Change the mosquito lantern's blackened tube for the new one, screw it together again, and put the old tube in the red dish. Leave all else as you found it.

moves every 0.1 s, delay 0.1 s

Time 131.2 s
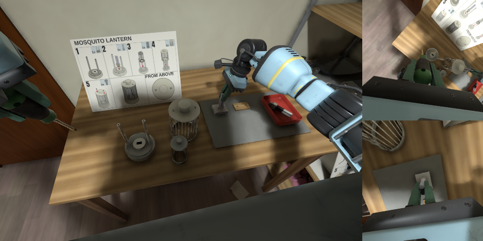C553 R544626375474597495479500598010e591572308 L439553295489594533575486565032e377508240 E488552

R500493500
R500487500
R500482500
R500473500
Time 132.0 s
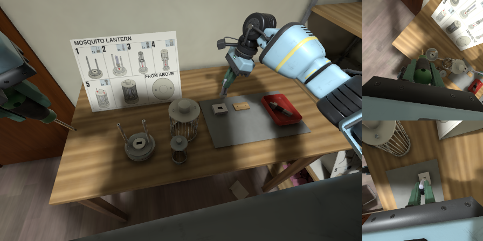C553 R542602374475597495480499598010e593563310 L439553295489594533575486565032e377508240 E488552

R475460485
R469463482
R467464482
R465469480499499500500e487485507
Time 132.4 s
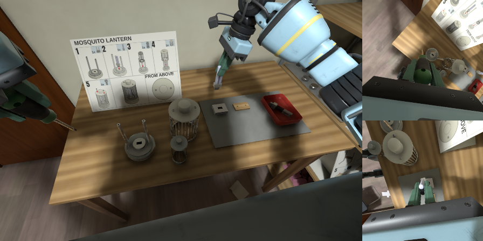C553 R530585366475597495480499598010e590557313 L439553295489594533575486565032e377508240 E488552

R463475479e488484506
R459486476e484491505
R455494475
R453499474
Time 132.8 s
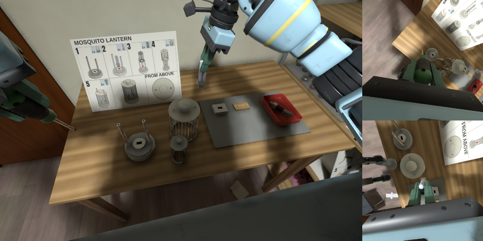C553 R512578356475597495479500598010e582553315 L439553295489594533575486565032e377508241 E488552

R454500474
R454499474
R454500473
R453500473
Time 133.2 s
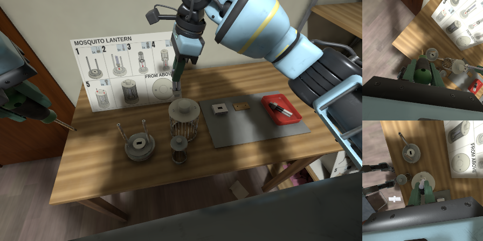C553 R491578344475597495479500598010e570554316 L439553295489594533575486565032e377508241 E488552

R453500474
R455500474
R457502475
R462509478
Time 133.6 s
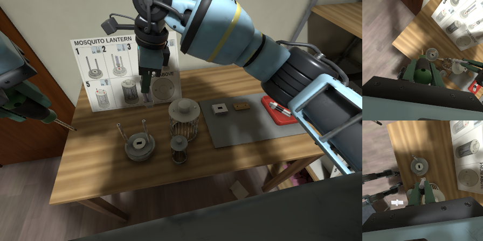C553 R471578332475597495479500598010e555553315 L439553295489594533575486565032e377508241 E488552

R469518482
R480529489
R489536494
R496541498
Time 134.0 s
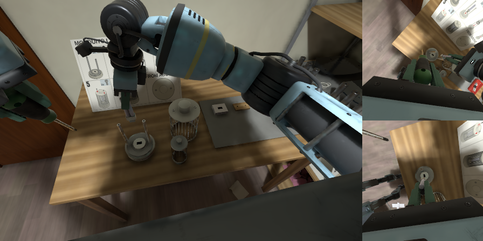C553 R462590326475597495479500598010e548559313 L439553295489594533575486565032e377508241 E488552

R499542500
R500540500
R500535500
R500529500
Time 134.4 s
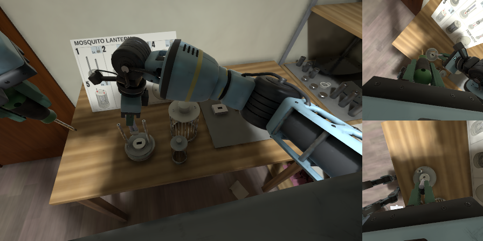C553 R461608326474597494479500598010e549567311 L439553295489594533575486565032e377508240 E488552

R500523500
R501515500
R501509500
R500504500
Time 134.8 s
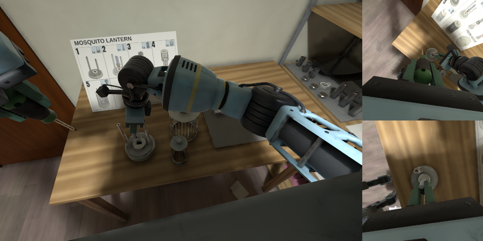C553 R461615326474596495479500598010e550571310 L439553295489594533575486565032e377508240 E488552

hold
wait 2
R499500500
R499501500
R500503500
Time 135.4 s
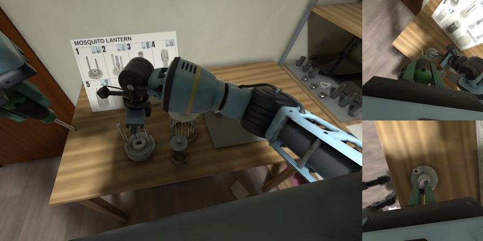C553 R461616326474596495479500598010e549571310 L439553295489594533575486565032e377508241 E488552

R500505499
R500505500
R500503500
R500502500
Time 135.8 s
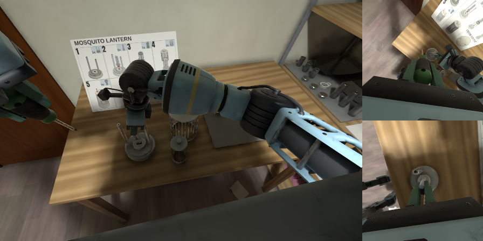C553 R461618326474596494479500598010e549572310 L439553295489594533575486565032e377508240 E488552

hold
R500500500
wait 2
R500501500
R500502500
R500504500
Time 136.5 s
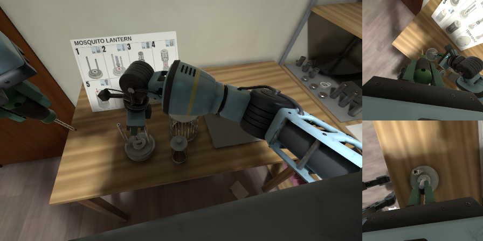C553 R461618326474596494479500598010e549572310 L439553295489594533575486565032e377508241 E488552

R500506500
R500508500
R500508500
R500506500
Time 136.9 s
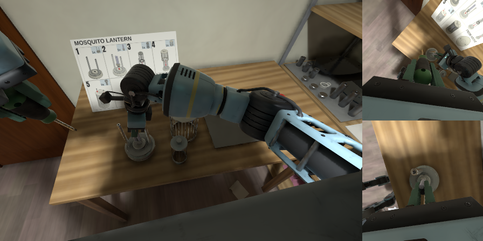C553 R461621326474596494479500598010e549574309 L439553295489594533575486565032e377508241 E488552

R500504500
R500503500
hold
hold
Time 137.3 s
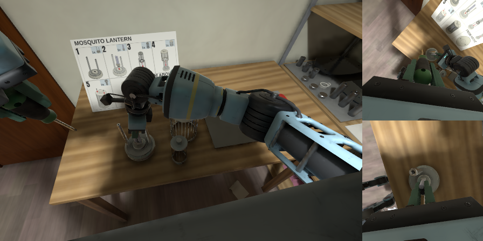C553 R461622326474596495479500598010e549574309 L439553295489594533575486565032e377508241 E488552

R500503500500501500524
hold
hold
hold
hold
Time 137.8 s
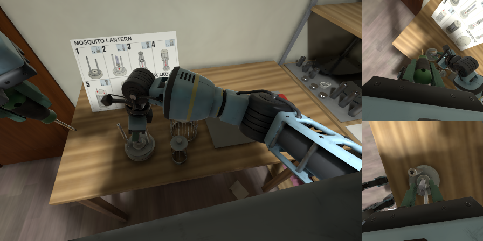C553 R461623326474596495480500598034e550574309 L439553295489594533575486565032e377508241 E488552

hold
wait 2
R500494500
R500485500
R500474500e498491504
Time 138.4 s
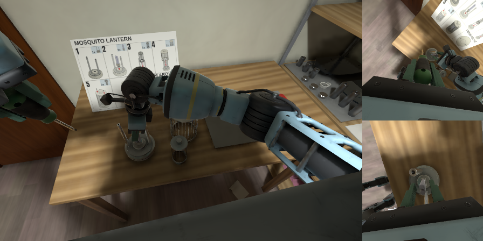C553 R461620326474596495480500598034e550573310 L439553295489594533575486565032e377508240 E488552

R500465500e497487505
R500460499
R502459499500499500503
R510466498
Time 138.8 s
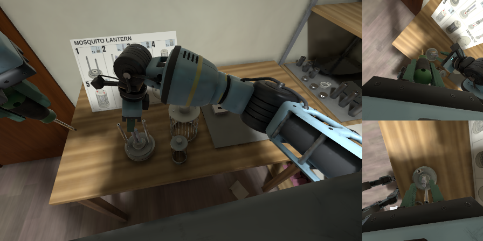C553 R461603325474596495479499598035e549566312 L439553295489594533575486565032e377508240 E488552

R520475496499500502507
R533486493499500504500
R543495491499500505505
R547499490498500505500
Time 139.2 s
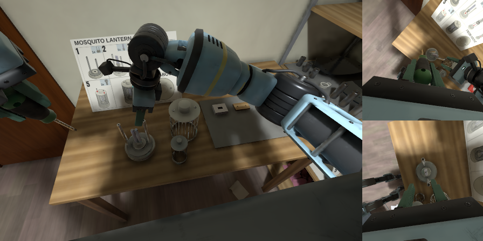C553 R475596323469595494479499598047e565566314 L439553295489594533575486565032e377508240 E488552

R546502490498500505500
R543505491499500504500
R540509491499500502500
R535513492499500501500
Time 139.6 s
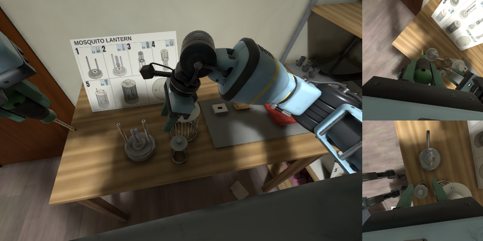C553 R494598319463593493479499598047e586571310 L439553295489594533575486565032e377508240 E488552

R529515494499500500503
R521512496
R513508497
R506504499
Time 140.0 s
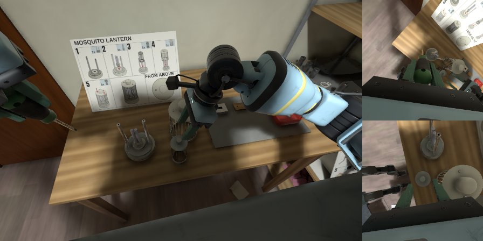C553 R504603317463593492480500598050e596573305 L439553295489594533575486565032e377508240 E488552

R502502500
hold
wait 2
R499504499500500500496
R496510499
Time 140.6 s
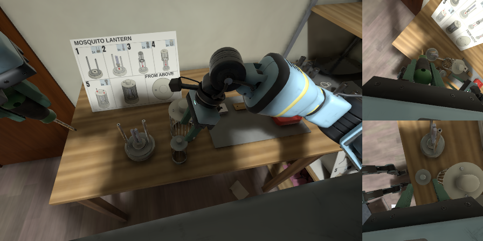C553 R505603317463593492479500598050e597574305 L439553295489594533575486565032e377508240 E488552

R493518499500499500495
R491522499501499500495
R491523498
R493519498500500500495
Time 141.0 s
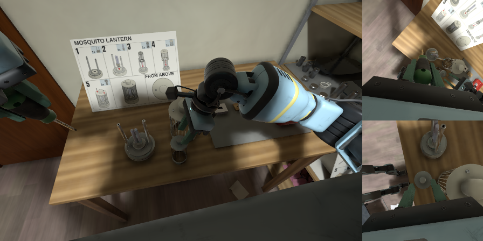C553 R501611316464593492478500598041e594578304 L439553295489594533575486565032e377508240 E488552

R495513499
R497508499500501500495
R499504500
hold
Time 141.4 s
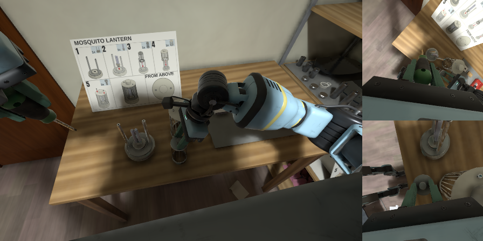C553 R499617316464593492479500598031e593580304 L439553295489594533575486565032e377508240 E488552

hold
R500500500500500500495
hold
R500500500500500500495
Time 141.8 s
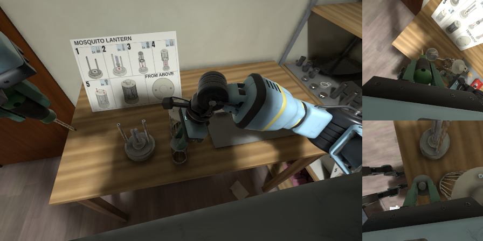C553 R499617316464593492479500598026e593580304 L439553295489594533575486565032e377508240 E488552

hold
R500500500500500500495
hold
R500500500500500500495
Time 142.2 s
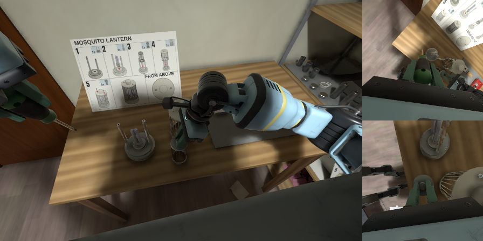C553 R499617316463593492479500598017e593580304 L439553295489594533575486565032e377508240 E488552

hold
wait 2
R500498500
R500494500
R500486500
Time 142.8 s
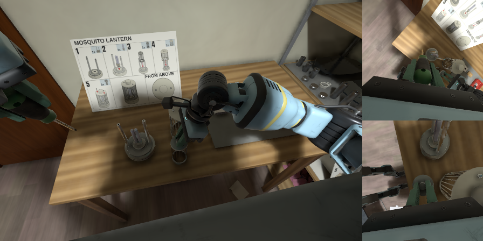C553 R499615316464593493479500598016e593580304 L439553295489594533575486565032e377508240 E488552

R500478500
R499468500
R499459499
R499455499
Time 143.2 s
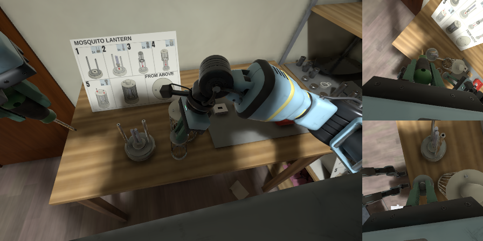C553 R499602316463593493479500598016e592574307 L439553295489594533575486565032e377508240 E488552

R498453500
R493455502
R485458504
R476461506
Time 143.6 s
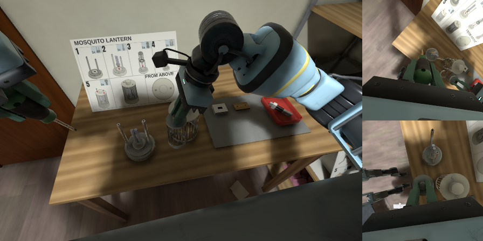C553 R496582317464593493479500598016e585564312 L439553295489594533575486565032e377508240 E488552

R470465508
R467472509500499501500
R466480509
R464489510
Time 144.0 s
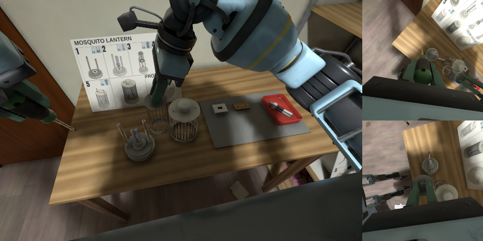C553 R482569320463593492478500598016e569555316 L439553295489594533575486565032e377508241 E488552

R463497511
R464501510
R467502509
R476502507
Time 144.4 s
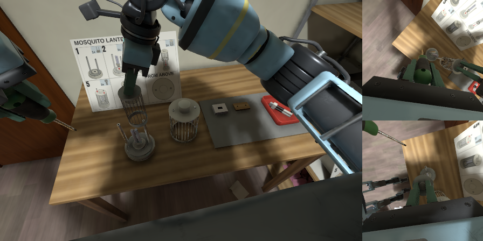C553 R466569324463593492478500598016e554551316 L439553295489594533575486565032e377508240 E488552

R486501505
R494500503
R498500501
R499500500
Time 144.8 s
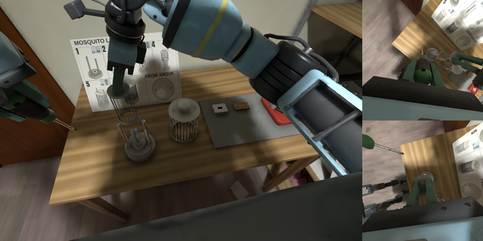C553 R462569326463593492478500598016e551550315 L439553295489594533575486565032e377508240 E488552

hold
hold
hold
R501504500
R501509500500501500500
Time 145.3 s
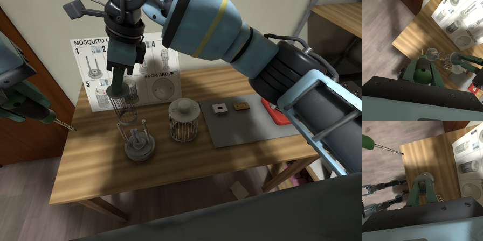C553 R462570325463593492478500598016e551550315 L439553295489594533575486565032e377508240 E488552

R500518500
R500526500
R500533501
R500537500
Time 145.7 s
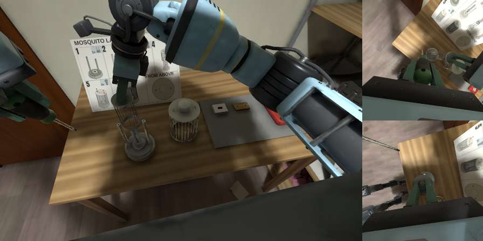C553 R462581326463593492479500598016e553557315 L439553295489594533575486565032e377508240 E488552

R500540500
R500539500500500499500
R501534500
R500527500
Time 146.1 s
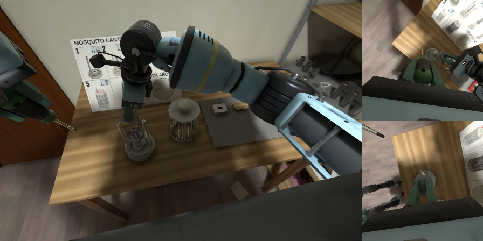C553 R462597325464593492479500598016e554565313 L439553295489594533575486565032e377508240 E488552

R500522500
R500517500
R500511501
R500507500
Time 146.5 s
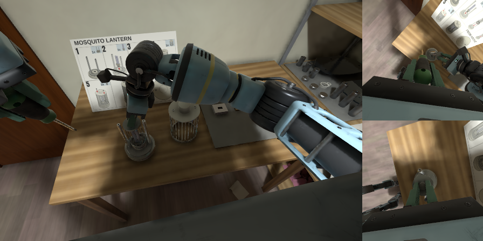C553 R462605326464593492479500598016e555569312 L439553295489594533575486565032e377508240 E488552

hold
hold
R500500500
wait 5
R499500500
hold
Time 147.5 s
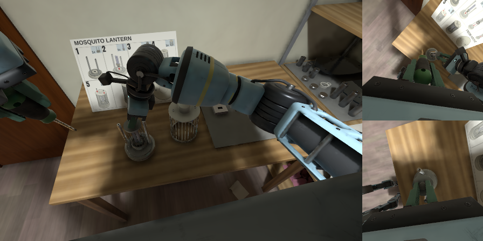C553 R462606325464593492479500598016e555570312 L439553295489594533575486565032e377508240 E488552

hold
hold
R500500501
R500501501
R500503500
